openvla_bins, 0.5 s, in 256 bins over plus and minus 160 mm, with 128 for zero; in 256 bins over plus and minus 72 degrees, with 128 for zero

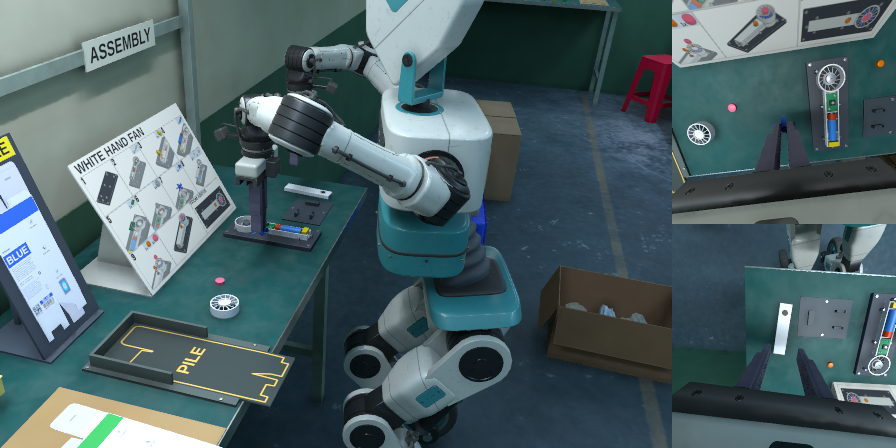R -98 -179 1709, -4 88 47, -35 43 -83, 48. L -169 1 1408, -4 89 46, 26 -44 86, 12. Base. Camera 755, 4 -88 -47

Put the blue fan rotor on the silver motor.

128 128 128 128 128 128 97 98 93 205 127 148 138 18 128 128 128
